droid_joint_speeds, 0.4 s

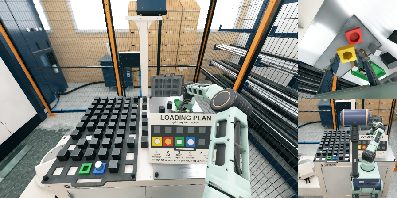R joints 32 62 40 62 -50 57 46, 715 -191 94, 21 -15 -97, 58 81 0, 54. Torso joints 449. Base. Camera 9 130 707, 84 -4 -54, -5 -100 0

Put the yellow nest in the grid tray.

[-0.22, -0.28, 0.01, 0.35, 0.05, -0.01, 0.31, 0.67, -0.003, 0.000, 0.000, 0.000]
